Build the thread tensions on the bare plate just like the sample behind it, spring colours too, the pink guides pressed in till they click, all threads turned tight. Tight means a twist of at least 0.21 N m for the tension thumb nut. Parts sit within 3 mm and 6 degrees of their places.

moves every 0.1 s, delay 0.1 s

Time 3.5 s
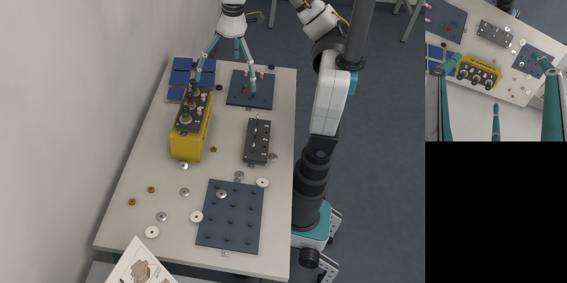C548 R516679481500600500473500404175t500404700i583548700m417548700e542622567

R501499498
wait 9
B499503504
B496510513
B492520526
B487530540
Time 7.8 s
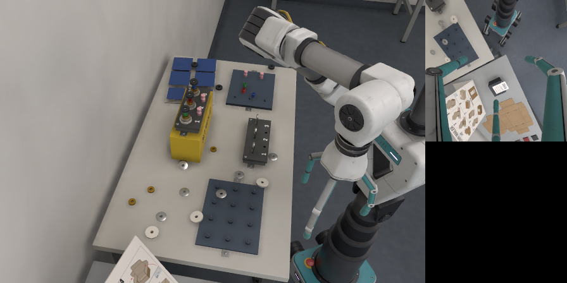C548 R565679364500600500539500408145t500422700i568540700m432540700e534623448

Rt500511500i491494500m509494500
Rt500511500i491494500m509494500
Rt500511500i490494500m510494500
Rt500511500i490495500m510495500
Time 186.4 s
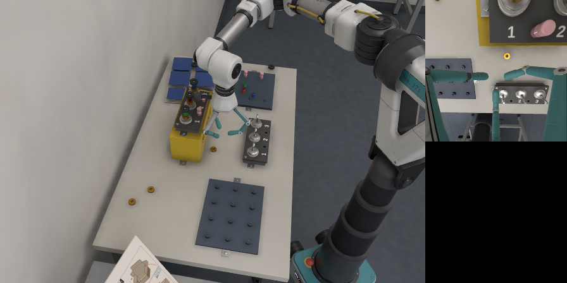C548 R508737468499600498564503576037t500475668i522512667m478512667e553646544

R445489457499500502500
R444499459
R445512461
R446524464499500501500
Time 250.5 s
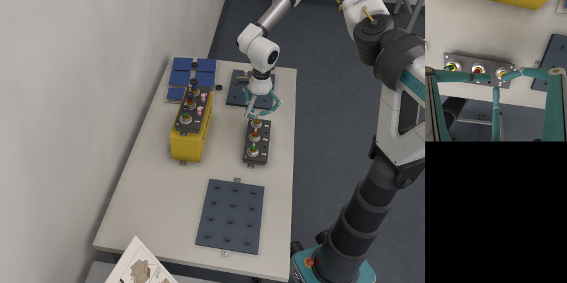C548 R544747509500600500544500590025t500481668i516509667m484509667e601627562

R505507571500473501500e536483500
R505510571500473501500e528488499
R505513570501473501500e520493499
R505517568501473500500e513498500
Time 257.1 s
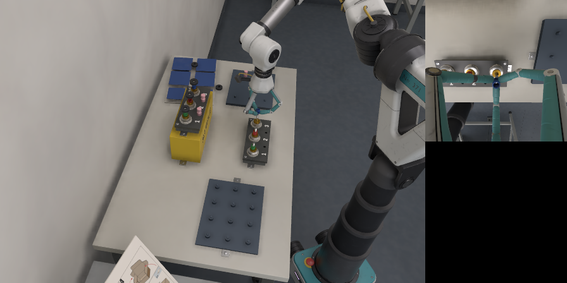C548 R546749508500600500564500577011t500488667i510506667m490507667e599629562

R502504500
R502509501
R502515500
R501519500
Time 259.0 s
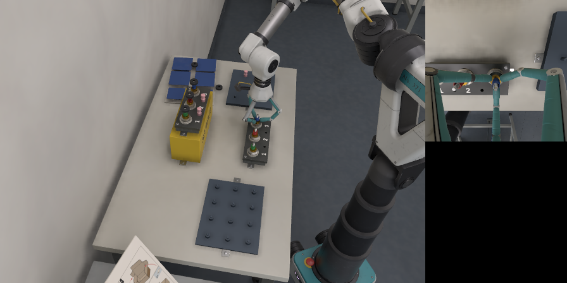C548 R547759509500600500564500577024t500481667i516509667m484510667e593632562

hold
R501496499
R501485499
R501471500
R501461505
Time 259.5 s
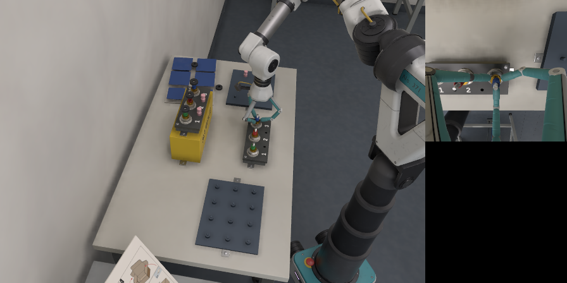C548 R547757509500600500564500577024t500481667i516509667m484510667e595631562

R503460513e535484503
R506469529
R508480546
R510489559
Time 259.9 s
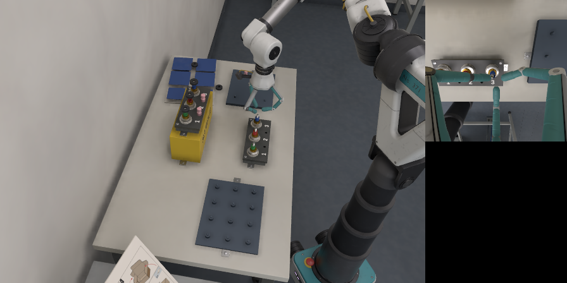C548 R547746514500600500564500577025t500481667i516509667m484510667e607625563

R511493566e543481497
R511496568e540486497
R511498569
R512501569
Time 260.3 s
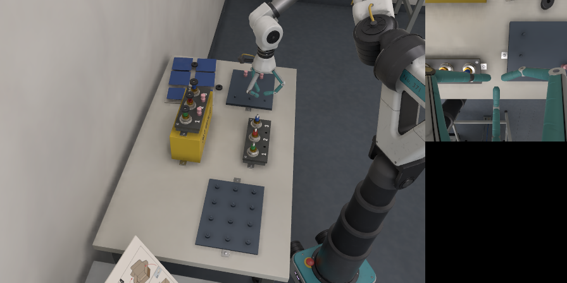C548 R550744535500600500564500577025t500481667i516509667m484510667e620619561

R512503568
R511505568e518505499
R511507567e514510500
R511510567e510516502
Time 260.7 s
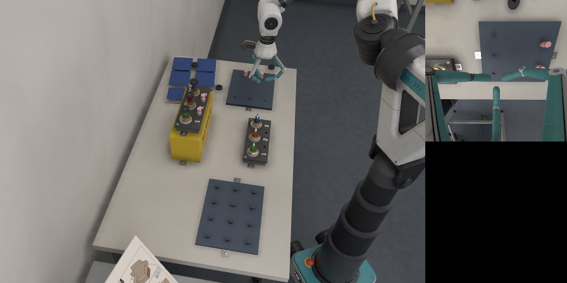C548 R554745556501600499564500577025t500481667i516509667m484510667e626619561

R511512566
R510514562
R509517554
R506523538
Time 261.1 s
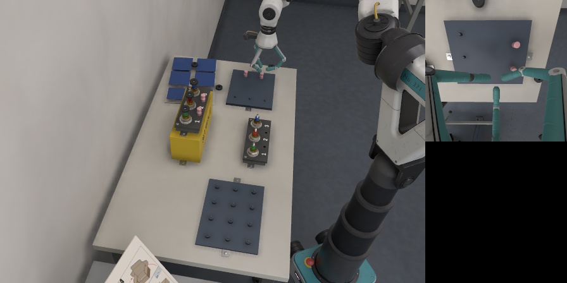C548 R558750578501600499564500577025t500481667i516509667m484510667e628624561

R504526522
R502521509
hold
hold
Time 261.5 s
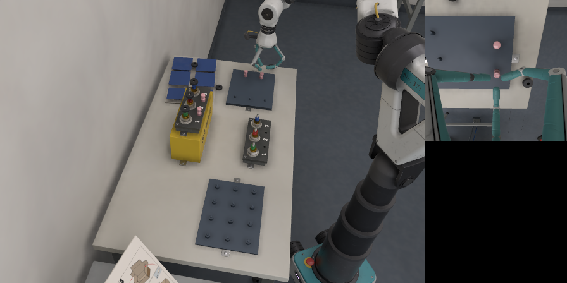C548 R559758586501600499564500577025t500481667i516509667m484510667e625628562

R500500499
hold
hold
R499506498e495512502
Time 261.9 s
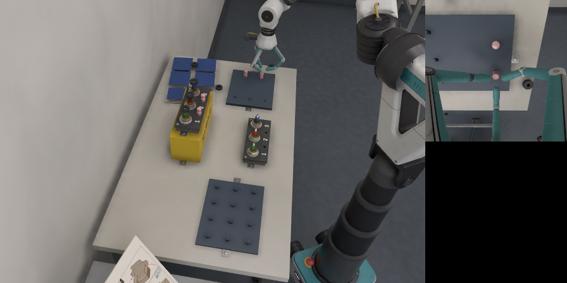C548 R559758586500600500564500577025t500481667i516509667m484510667e625628562

R498513497
R498519497
R498521498
R499519498
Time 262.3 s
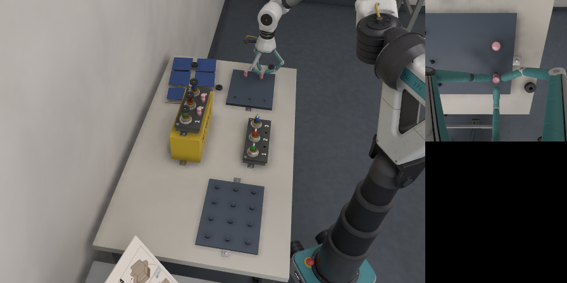C548 R558763585500600499564500577025t500481667i516509667m484510667e623631563

R500514499
R500508499
hold
hold
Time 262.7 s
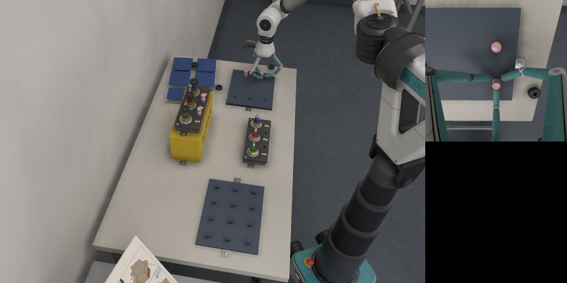C548 R558767586500600500564500577025t500481667i516509667m484510667e621633563

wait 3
R500499498
hold
hold
Rt500505500i496498500m504497500
R500498498
Rt500505500i496498500
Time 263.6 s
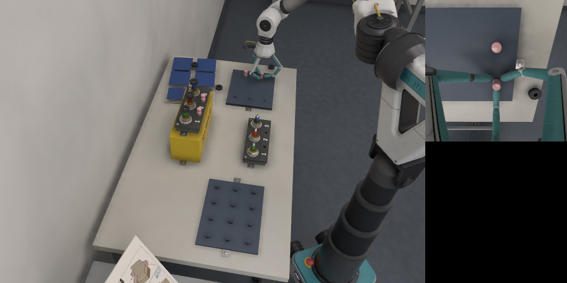C548 R558768585500600500564500577016t500486667i513507667m488507667e621633563

Rt500505500i496498500m504498500
Rt500505500i496498500m504498500
Rt500505500i500500501m499500500
Rt500501499i498499499m502499499
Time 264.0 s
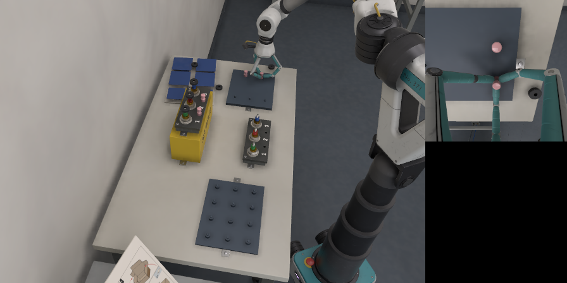C548 R558767585500600500564500577012t500491668i511507668m488507668e621633563

Rt500503497i495497496m505497496
R500495499t500501498i496497497m505497498
R500488498m504498498
R500479495500499500500
R499470489500498500500
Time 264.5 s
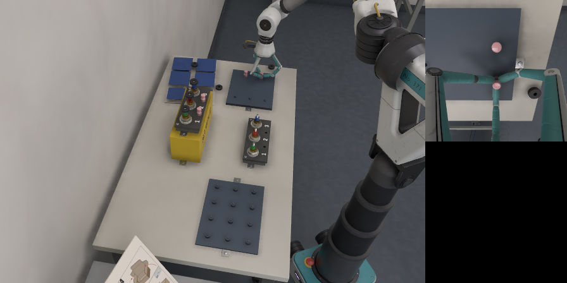C548 R558766585500600500564500577011t500490667i511506667m489506667e622632563

R499469476500494500500i496499499e511486497
R498474458500489500500e509486497
R497481442500484500500e505486497
R496485433500481500500e498487498
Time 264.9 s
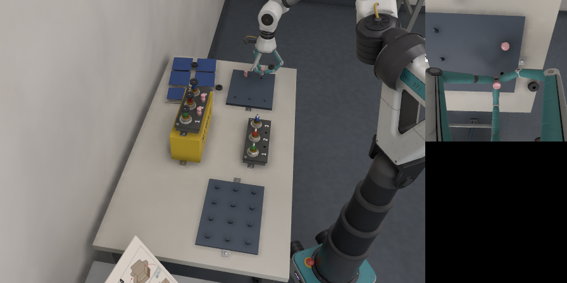C548 R558757578500600500558500581011t500490667i511506667m489506667e626626562

R496488429500480500500e493489499
R496489427500480500500e489493500
R496489427500480499500e488497502
R496489426500479499500
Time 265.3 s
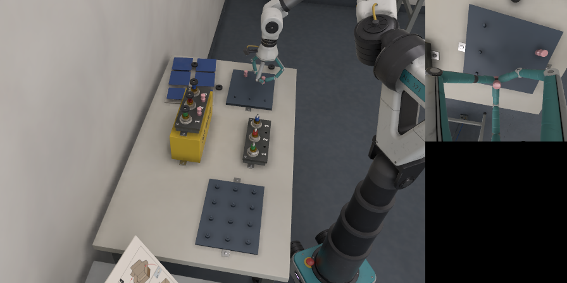C548 R556753553500600501537500593011t500490667i511506667m489506667e624622561

R496489427499479499500
R497490427499479500500
R496490427499480500500e474508503
R496490427500480500500e469513503
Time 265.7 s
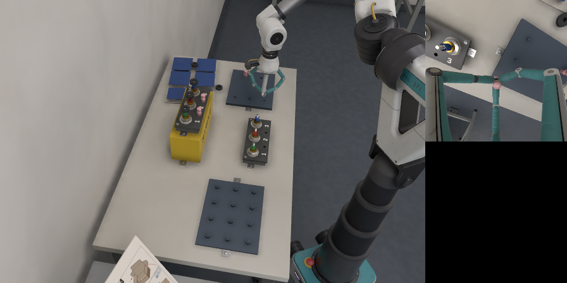C548 R555751533500600500517500598011t500490667i511506667m489506667e617622562

R496490427500480500500e463518502
R497491427500479499500e457519502
R497494427499479499500t500501500i496499497m504499498e449522499
R497497426499479499500e442528496
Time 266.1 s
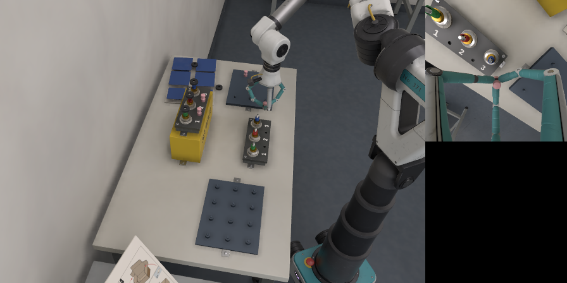C548 R553748507500600500492500600011t500490667i511506667m489506667e604628563

R497504428499480500500
R497514431500481500500
R497524443500484500500
R498531459500489500500
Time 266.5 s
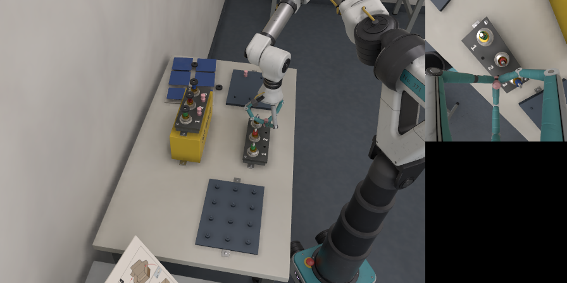C548 R552750488500600500473500596011t500490667i511506667m489506667e582639559

R500529476500494500500
R502519489
hold
hold
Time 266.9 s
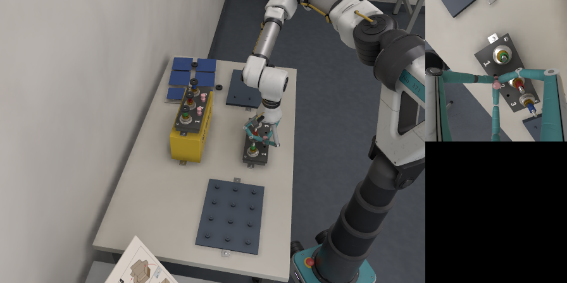C548 R551759480501600500466500594011t500490667i511506667m489506667e572645555

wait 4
R502499499
hold
hold
R503501499
R504504499
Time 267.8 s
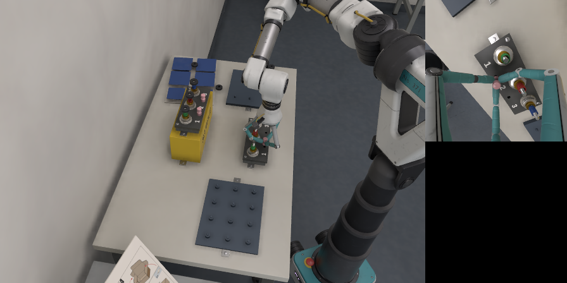C548 R551759480501600500466500594011t500490667i511506667m489506667e572645555

R504505499
R503505499
R502505499
R501505499
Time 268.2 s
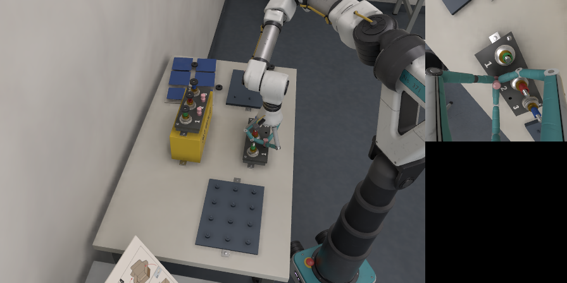C548 R552761480500600500466500594011t500490667i511506667m489506667e572645555

hold
hold
hold
hold
Rt500503498i492498497m508498496
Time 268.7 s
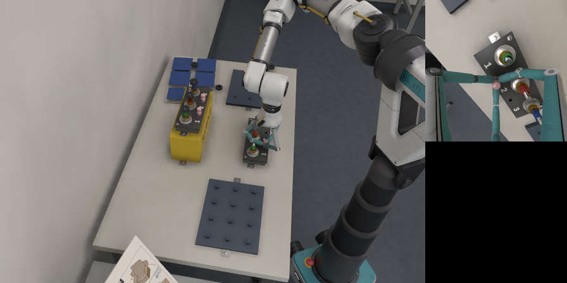C548 R552762480501600500466500594011t500490667i511506667m489506667e571646555

Rt500507495i488496494m512496494
R502500499t500509494i486495492m514494492
R502502499i485494492
R502504499t500507497m514494492
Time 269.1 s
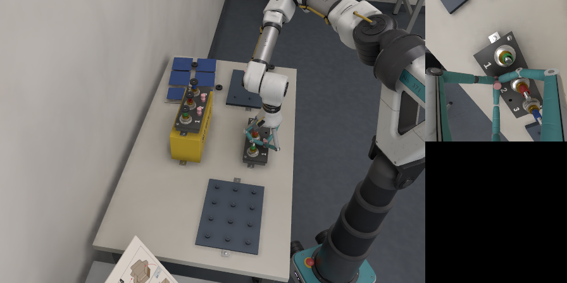C548 R552762480500600500466500594010t500492665i511506667m489507667e571646555

R502505499i485494492
R502506499t500508496i483493491m516493491
R502508499t500509494i481492489m518492489
Rt500511494i480491488m520490488
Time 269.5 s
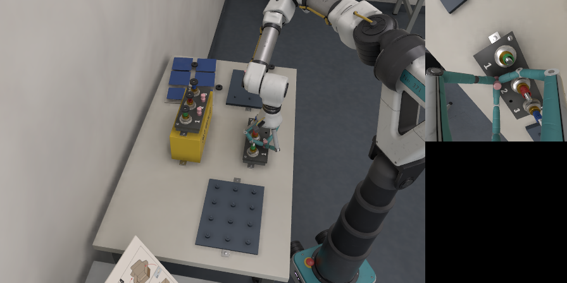C548 R552763480500600500466500594010t500492665i511507665m489507665e570646554

R502506500i480492489m519491489
R502503500t500512493i482489490m518489490
R502500500
R502497500
R502496500
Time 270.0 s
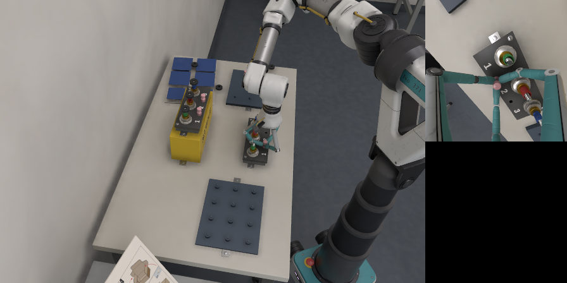C548 R552763480500600500466500594010t500492665i511506666m489507666e571646554

R502496499
R502496499
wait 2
Rt500507496i490495495m509495495
Rt500500499i499500500m501500500
Rt500499500i501500500m499500500
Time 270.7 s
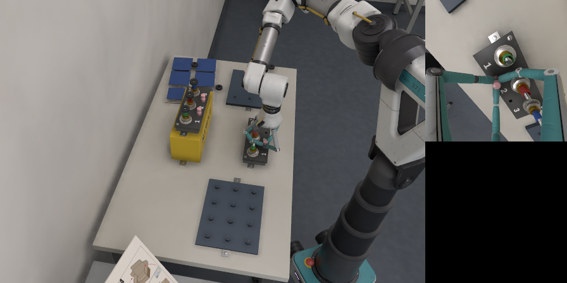C548 R552763480501600500466500594010t500491666i511506667m489506667e571646554

Rt500498500i501501500m498501500
Rt500498500i502501500m497501500
Rt500498499i503502499m497502499
Rt500493500i505503500m496502500
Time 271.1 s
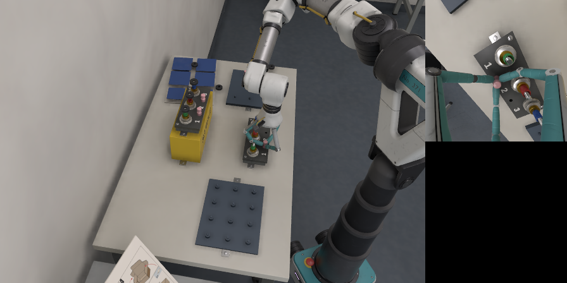C548 R552762480501600500466500594016t500488666i513507667m487508667e571646555

hold
Rt500495501i501501501
hold
R501491500
R501476501
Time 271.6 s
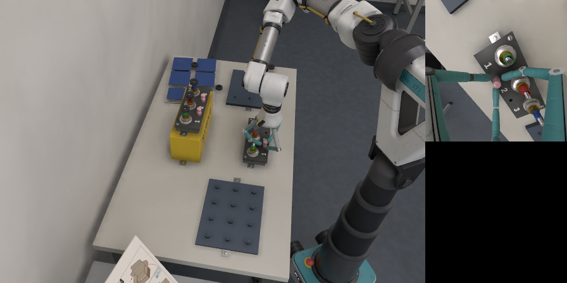C548 R552762480501600500466500594025t500481667i516509668m484509667e571646555

R500464509500502501500
R499460523500506501500
R498467540500511500500
R496477556500516500500e566466518
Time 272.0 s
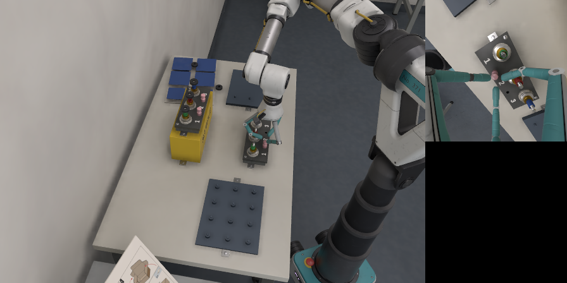C548 R551751486500600500471500596025t500481667i516509668m484509667e582639559

R494487567500519500500e568470514
R494494573500520500500
R494498575500521500500
R494500576500521500500
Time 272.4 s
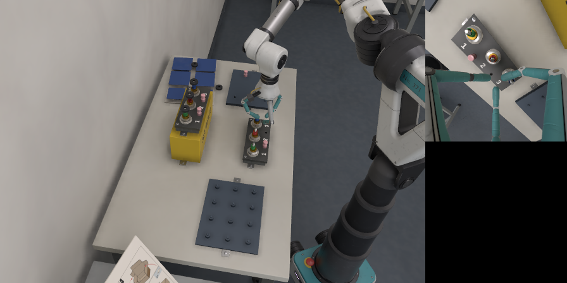C548 R549748508500600499491501600025t500481667i516509668m484509667e602629563

R493501576501521500500e538485500
R493502575501521500500e533489500
R493502575501521500500e527494500
R493502575501521501500e519497499
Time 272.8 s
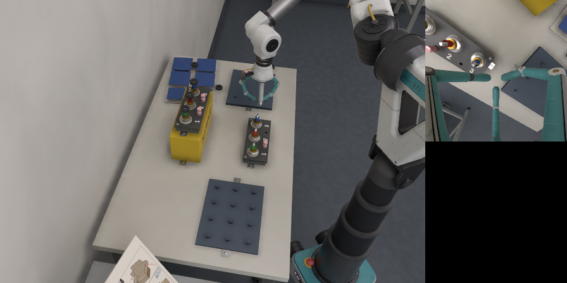C548 R547749532501600500515500599025t500481667i516509668m484509667e613625563

R493503575501521501500e515500500
R493504575500521501500e508504500
R493505575500521500500e502508501
R493506575501521500500e497512502
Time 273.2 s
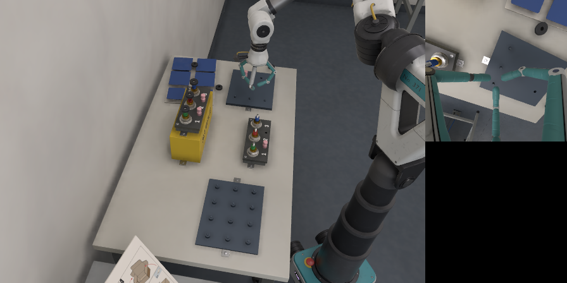C548 R545750553500600499534500594025t500481667i516509668m484509667e617625563

R492507574501521500500
R492508574501521501500
R493511566501518501500
R495516552501515501500
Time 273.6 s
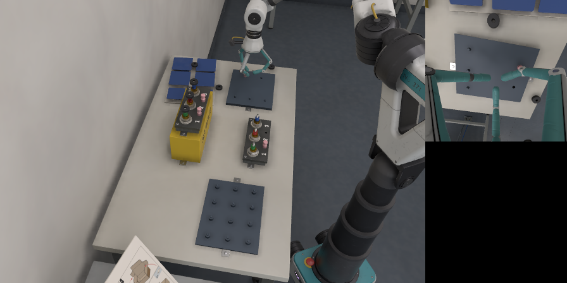C548 R543753577500600499555501583025t500481667i516509668m484509667e615629563

R497515534
R498510517501505500500
hold
R500500500501501500500
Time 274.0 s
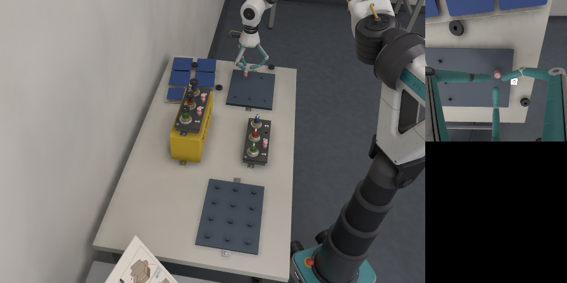C548 R542758589500600499564500577025t500481667i516509668m484509667e611632564

R501499499
hold
hold
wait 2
R500499497
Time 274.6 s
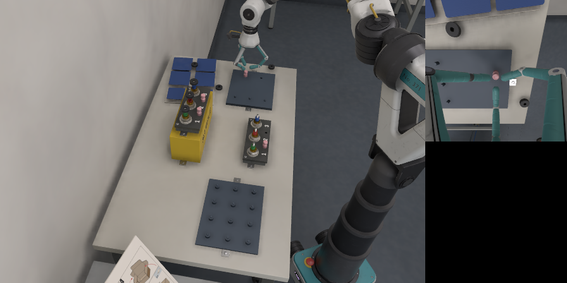C548 R542758589500600500564500577025t500481667i516509668m484509667e611632564

hold
hold
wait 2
R501505498
R500513498
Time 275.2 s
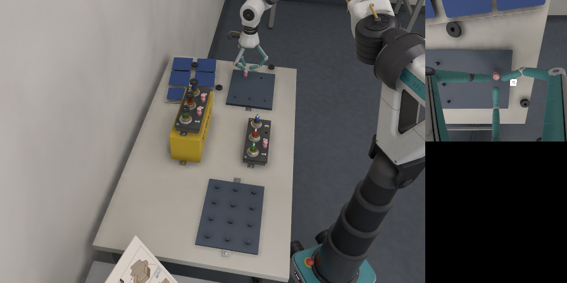C548 R541758588500600500564500577025t500481667i516509668m484509667e610632564

R500519498e489514500
R499520499
R500518499
R501514499
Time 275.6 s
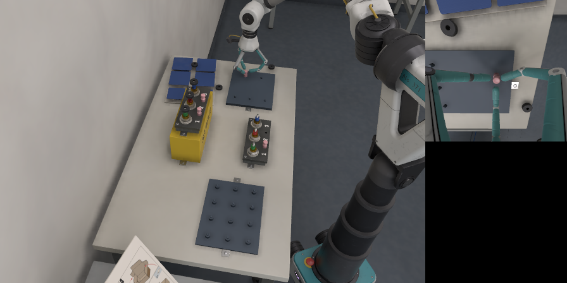C548 R541764588500600500564500577025t500481667i516509668m484509667e608635564

hold
hold
R500500498
hold
